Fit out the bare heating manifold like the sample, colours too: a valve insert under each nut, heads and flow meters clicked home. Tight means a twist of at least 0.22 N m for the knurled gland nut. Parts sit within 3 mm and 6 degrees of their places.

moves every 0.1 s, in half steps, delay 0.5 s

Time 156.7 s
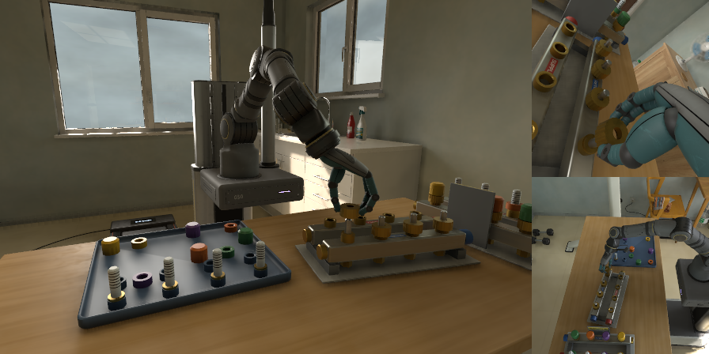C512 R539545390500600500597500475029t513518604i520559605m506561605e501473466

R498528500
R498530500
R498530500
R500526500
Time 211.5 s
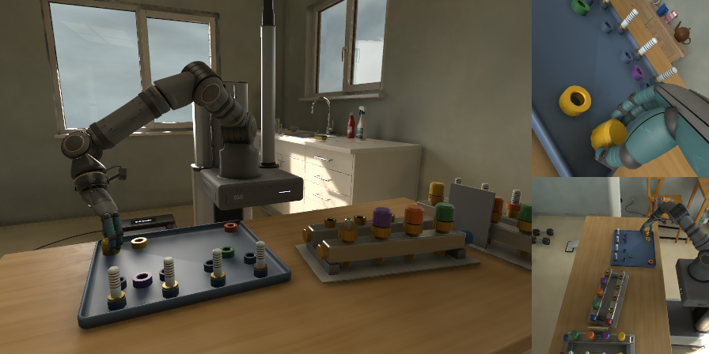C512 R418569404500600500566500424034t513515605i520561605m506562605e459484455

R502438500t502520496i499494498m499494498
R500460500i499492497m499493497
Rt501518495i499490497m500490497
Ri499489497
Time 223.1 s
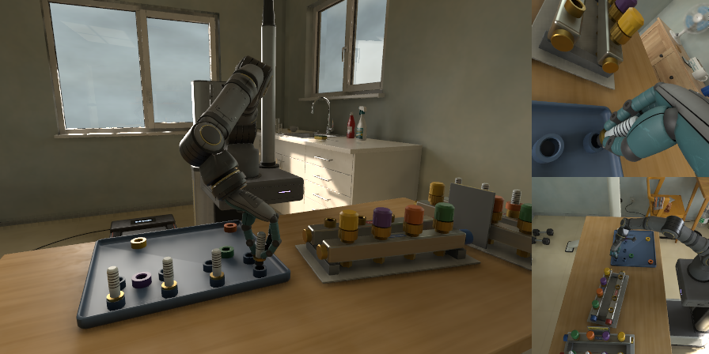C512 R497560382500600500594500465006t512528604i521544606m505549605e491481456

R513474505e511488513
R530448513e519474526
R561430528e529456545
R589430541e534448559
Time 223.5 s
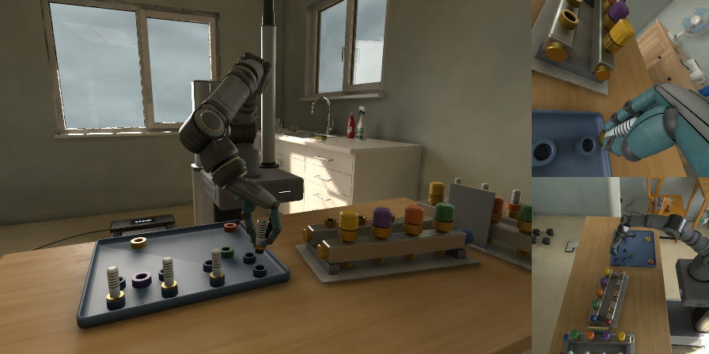C512 R498557382500600500594500465006t512528604i520544606m505549605e491478457

R610442551e537448564
R622454556500498500500t503513496i498492497e537456564
R627466557t503514495i498491496m500493497e535462563
R631472559e532470559
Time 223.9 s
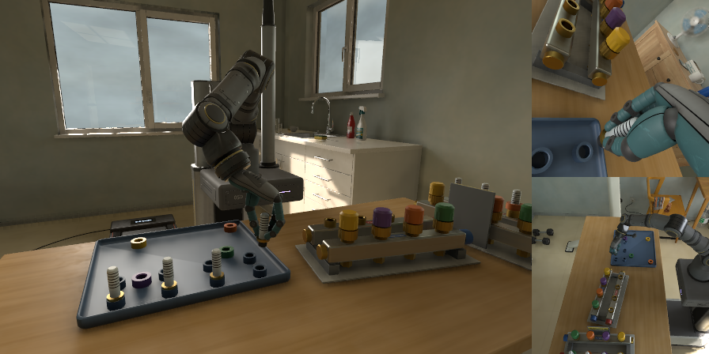C512 R502551384500600500594500465006t512528604i520544606m505549605e493475461

R631480559e532476555
R631484559
R631490559
R631496559500498498500
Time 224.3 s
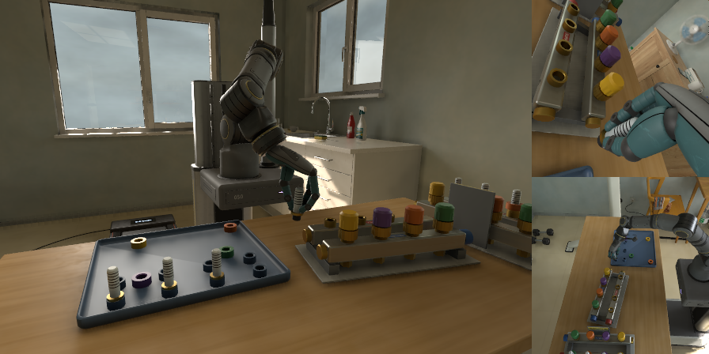C512 R520542392500600500594500466006t512528604i520544606m505549605e499467471

R631500561
R631504559
R631510559e545516529
R631516559
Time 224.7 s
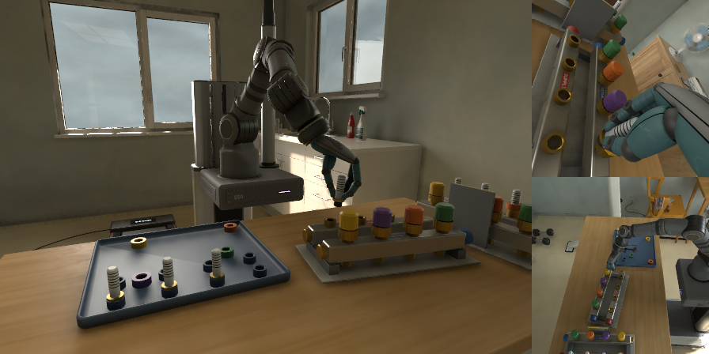C512 R541540402499600500594501466006t512528604i520544605m505549605e504464479

R622526555
R612532551
R585540539
R557540526
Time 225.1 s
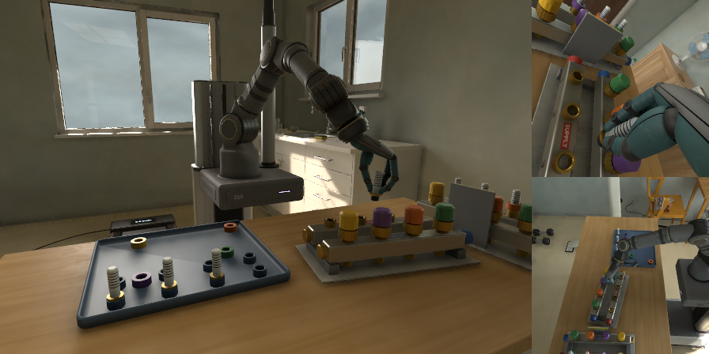C512 R560540410500600500594500467006t512528604i520544605m505549605e508464483

R530530513
hold
hold
hold
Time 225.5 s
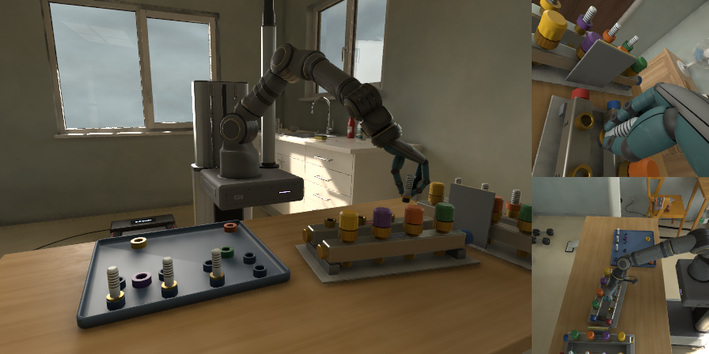C512 R580544419500600500594500467006t512528604i520544605m505549605e516468487

hold
hold
hold
R496498498
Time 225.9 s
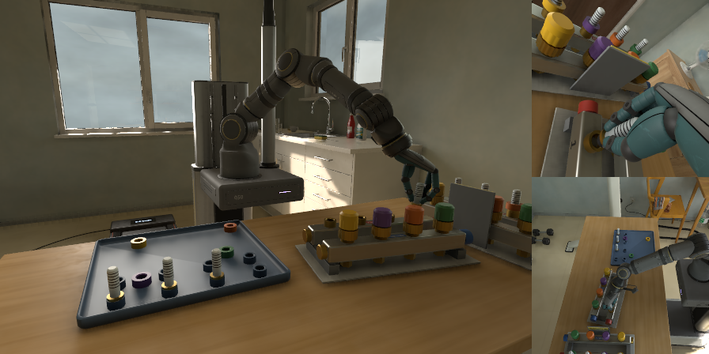C512 R585549421500600500594500467006t512528604i520544605m505549605e519471487

hold
hold
hold
hold
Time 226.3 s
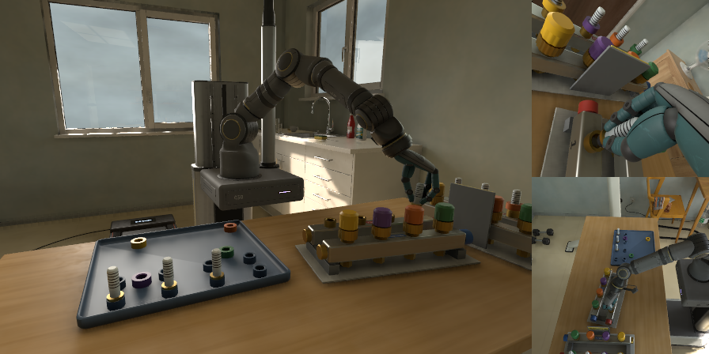C512 R585549421500600500594500467006t512528604i520544605m505549605e519471487

R500504500506500495500
R500508500509500493500
R500514500509500493500
R498518498
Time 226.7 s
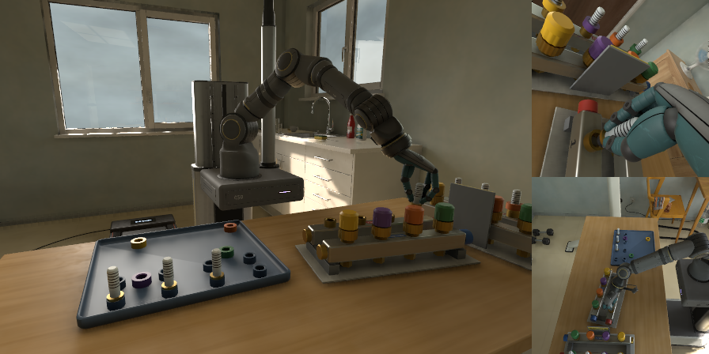C512 R585549421500600500594500467006t512528604i520544605m505549605e519471487

R498518500
R498518500
R498520500
R498524498
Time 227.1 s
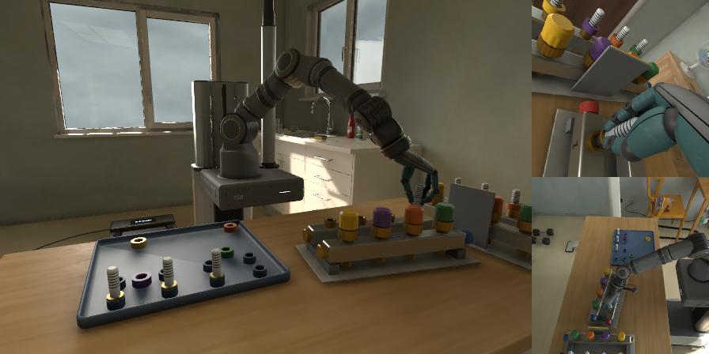C512 R585550422503600503594498467006t512528604i520544605m505549605e519472486

R498526498
R496530498
R496530498
R496530498
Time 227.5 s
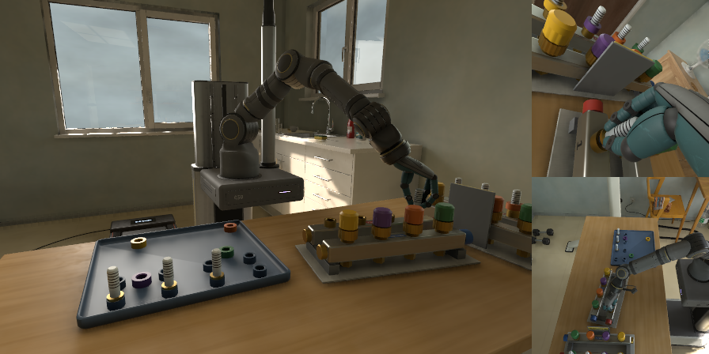C512 R585553422504600504594498467005t512528604i520544605m505549605e519473484

hold
R496528498
R496516498
R496502498
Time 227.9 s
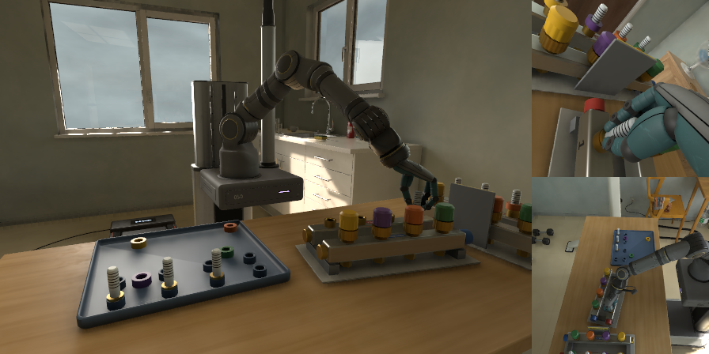C512 R586554422505600503594496467006t512527604i520543605m505548604e519473484

R496496498
R496492498
Re505498508
R496492498500500500500
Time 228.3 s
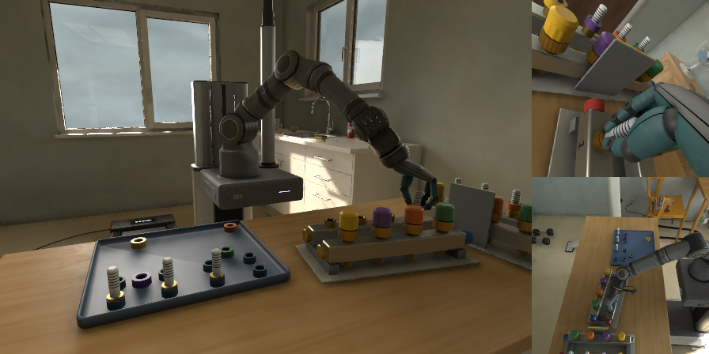C512 R586554422505600504594496467006t512527604i520543605m505548604e519473483

hold
hold
R498494498
hold
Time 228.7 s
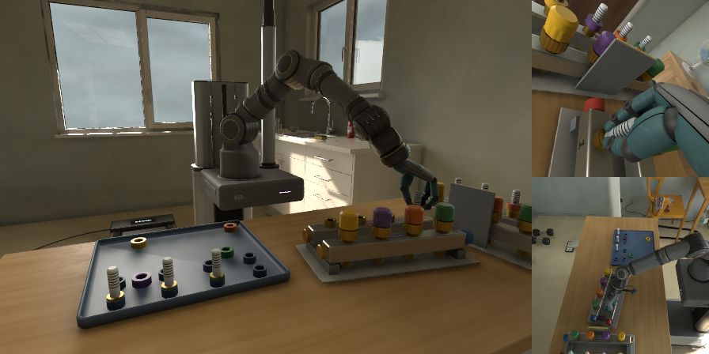C512 R585554422504600504594498467006t512528604i520544605m505548605e519473484

Rt501507498i499496498m500496498
R498492498t500501500i500500501m500499500
R498476498t500499500i500501500m500501500
R498446500t500499500i500501500m500502500
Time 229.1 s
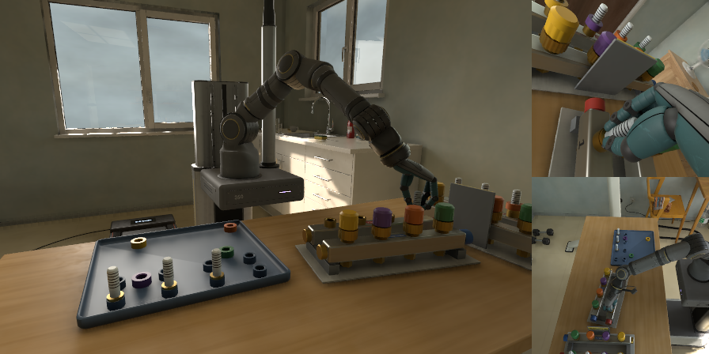C512 R585554422504600504594498467006t512528604i520544605m505549605e520473485

R492416497t500498500i499501499m500502500
R481392494t500498500i500505500m500503500
R454396479t500492500i500514499m500508500
R420418464t500487500i500522498m500513500
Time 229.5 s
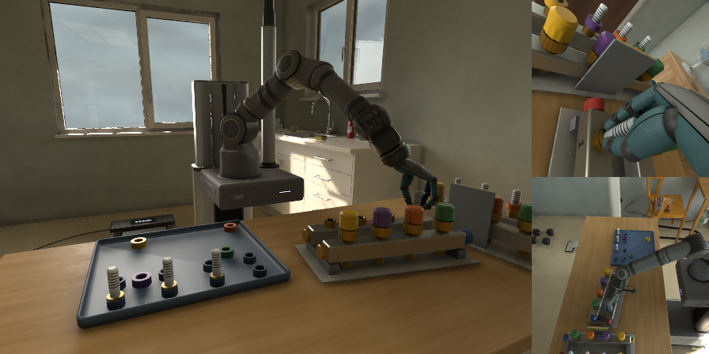C512 R585553422504600504594498467008t512527604i521545606m505549605e520473485

R390450451500500502500t500489500i500518499m500512500e457472494
R373472443t500494500i500511499
R367484440
R365490440498500500500
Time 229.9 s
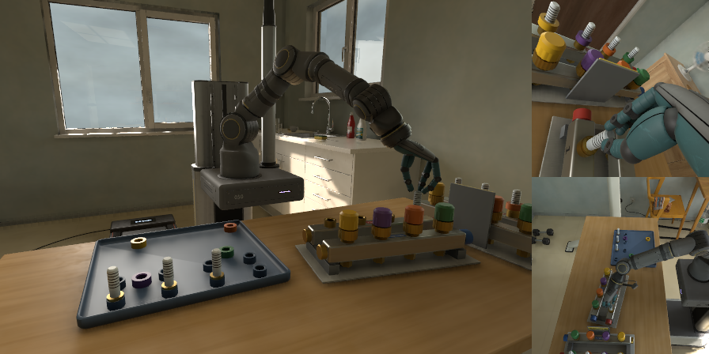C512 R584540421504600504594497467012t512524604i520546607m505552605e517469487

R365496440498500502500
R365500440i500499500m501500500
R365504440e474506465
R365506440498500502500
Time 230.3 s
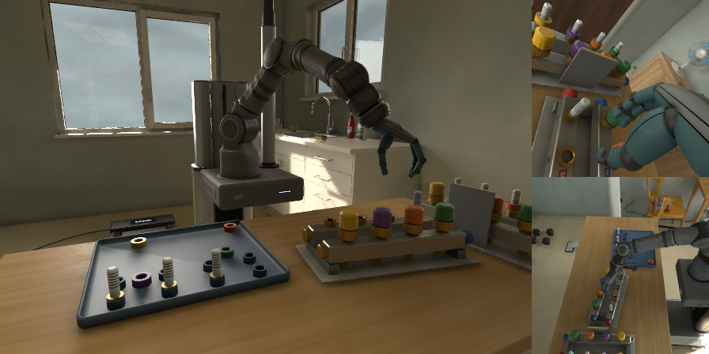C512 R568532414503600504594498467039t512513604i520566606m505565605e510464487

R365510440
R365512440498500502500
R365516442
R367520442498500502500
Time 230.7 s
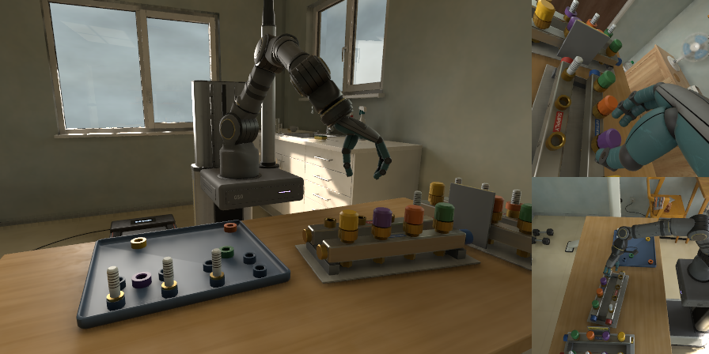C512 R546531404503600503594498467040t512513605i520565606m505565605e503462482

R367524442e465540437
R367530442498500502500e463548434
R369538441498500502500
R373546443
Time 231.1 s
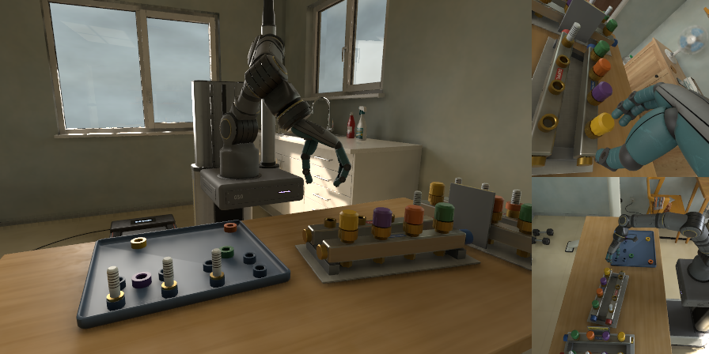C512 R524533394502600502594499467039t512513605i520565606m506565605e499464475

R382558448
R394570453498500500500
R418574464
R445570476
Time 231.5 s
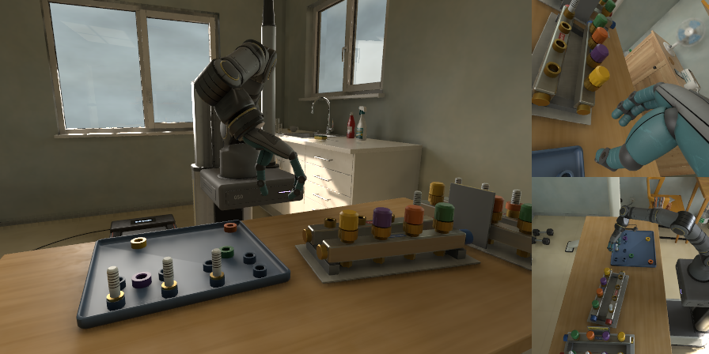C512 R503536385501600501594499467039t512513605i520565606m506565605e493470465

R470554487498500502500
R487532495
R496514498
hold
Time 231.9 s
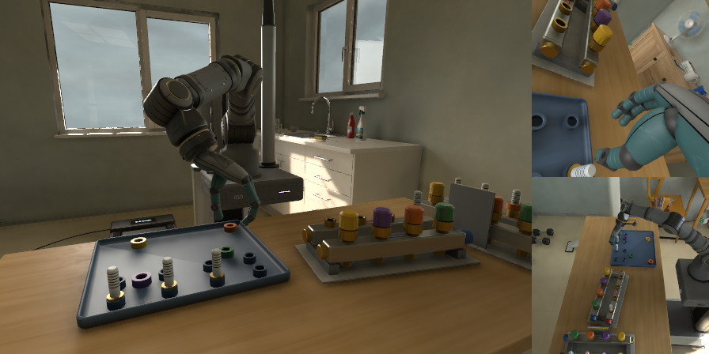C512 R484546376501600501594500467039t512513605i520565606m506565605e484480455

hold
hold
hold
hold
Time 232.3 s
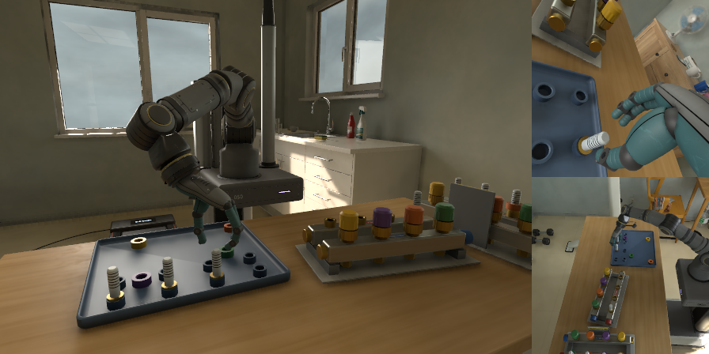C512 R479555374500600500594500467039t512513605i520565606m506565605e480488450

hold
R502500502
hold
hold
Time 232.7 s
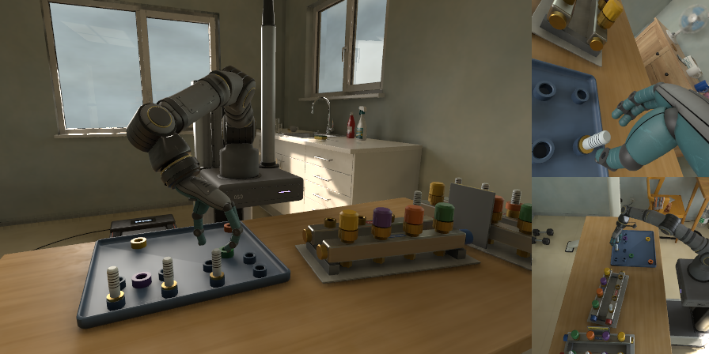C512 R479555374500600500594500467039t512513605i520565606m506565605e480488450

hold
hold
R500530498t501505500i500495500m500495500
R498558498
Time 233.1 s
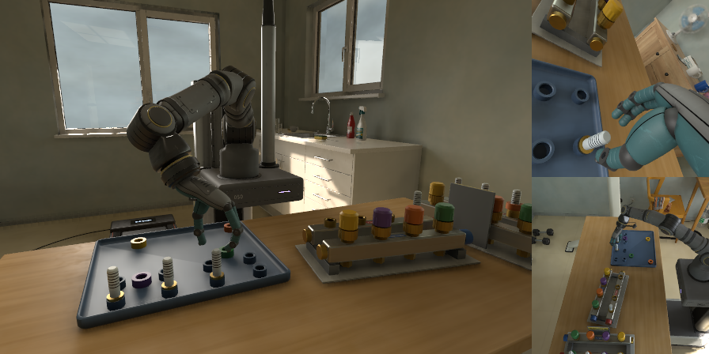C512 R479555374500600500594500467039t512513605i520565606m506565605e480487450

R498574498t500505500i500494500m500495500
R498564498t500505500i500494500m500494500e503532490
R500540500t500504500i500494500m500495500
R500520500t500504500i500494500m500494500
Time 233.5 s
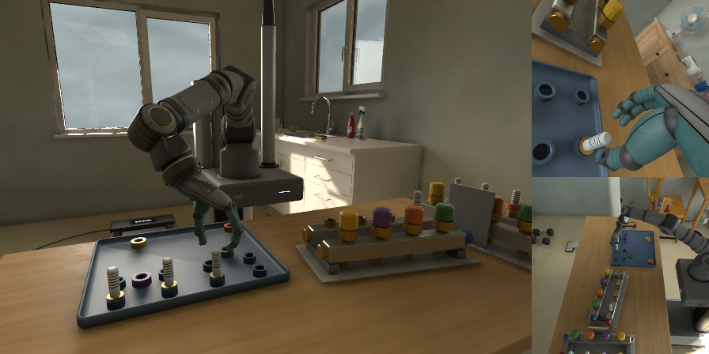C512 R479555374500600500594500467038t512514605i520564606m506564605e480488450

R500506500t500505500i500494500m500494500
Rt500505500i500494500m500494500
Rt500505500i500494500m500494500
Rt500505500i500494500m500494500
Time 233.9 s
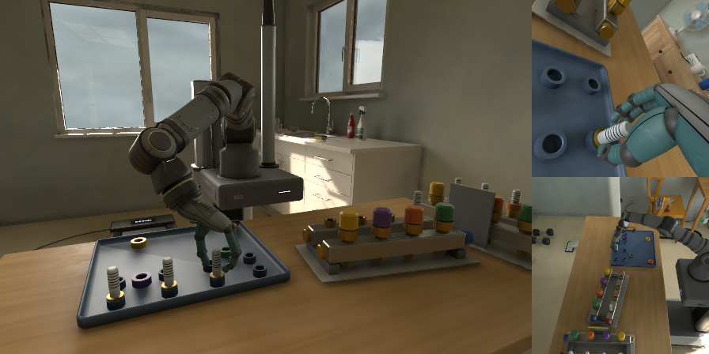C512 R479566374500600500594500467024t513520605i520556606m506557606e480493448

Rt500505500i500494500m500494500
R500492500t500502499i500496499m500499499
R500460500t500507498i499496498m499497498
R500426500t501513495i498494497m499495496
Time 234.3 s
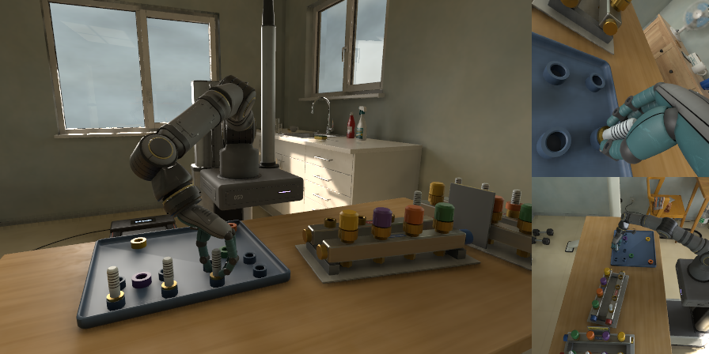C512 R479567374500600500594500467013t513525605i520550606m506550606e480493448

R500428500t502515495m499494497
R500452500t502511497i498496498m500495498
hold
Ri499495498
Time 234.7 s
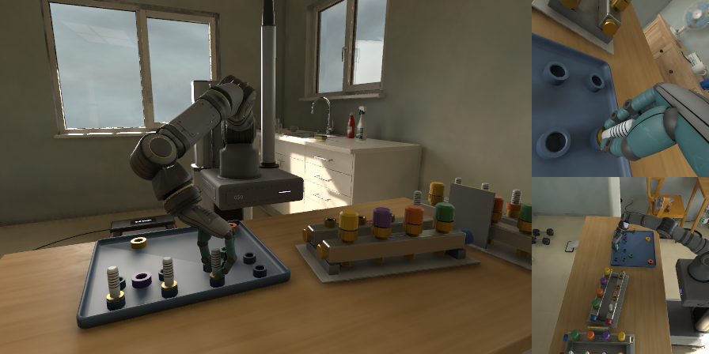C512 R479566374500600500594500467010t513525605i521546606m506548606e480493448

Rt501510497i499494498
hold
R513490507
R534476517
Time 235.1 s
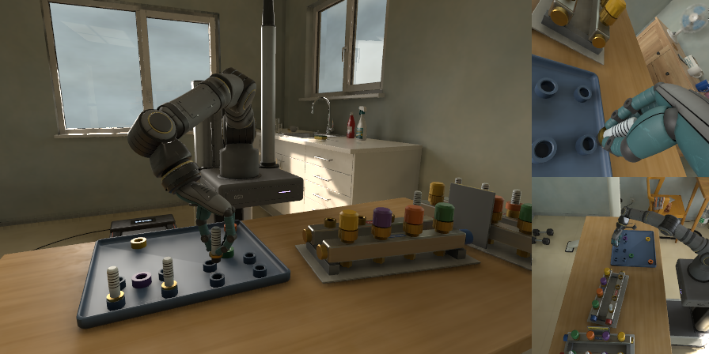C512 R479557374500600500594500467008t513527604i520547605m506548605e480489450

R566460531
R593454544500502500500
R612454555t501511497e567428559
R621460560t501512496i498494498m499494497e565432566
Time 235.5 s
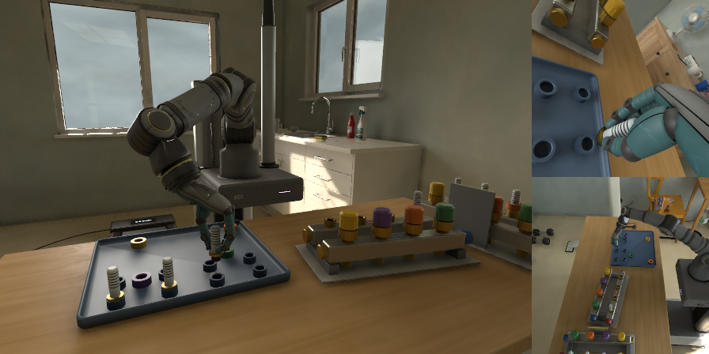C512 R479556374500600500594500467008t513527604i520547605m506548605e480488450

R625466561t501514495i498493497m499493496e559440568
R627470563i498492497e550448569
R627474563e543454568
R627478563502502500500e537460566
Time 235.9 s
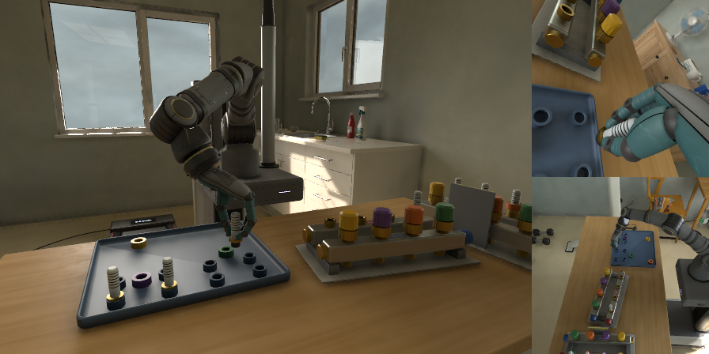C512 R492550380500600500594500466008t513527604i520547605m506548605e488478457

R627482563e533466563
R627484563e530472559
R629488563500502498500
R629492563t501511497i499494498m500494498
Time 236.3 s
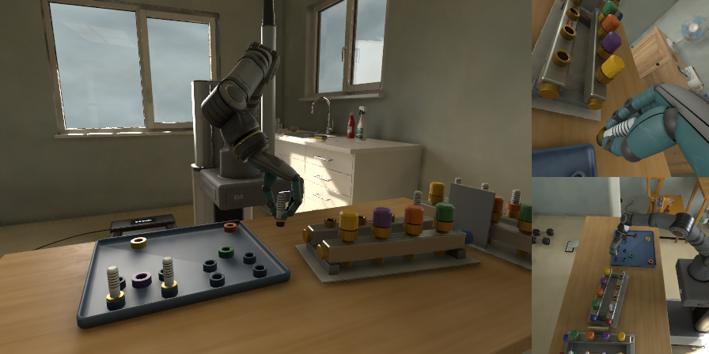C512 R510545389500600500594500466007t513528604i520547605m505548605e495471465

R629498563t500510497
R627502563t500509497i499495498m500495498
R625510559
R617518556500502500500e539510528
